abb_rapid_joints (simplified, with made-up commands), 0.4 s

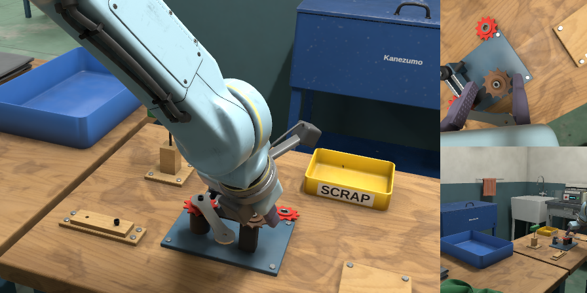R joints 25 31 -19 112 60 23 99, 510 -338 879, 47 -21 -86, -41 -91 0, 54. Torso joints 425. Camera -14 -439 1272, 83 27 -48, 33 -94 4
MoveAbsJ [25.3,30.6,-19.2,111.6,60.0,22.5,99.4], v10, fine, tool0;
g_MoveTo 53.8;
Set_torso [424.8];

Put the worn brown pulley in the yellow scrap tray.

MoveAbsJ [26.9,30.8,-16.4,112.0,60.9,20.5,99.3], v30, fine, tool0;
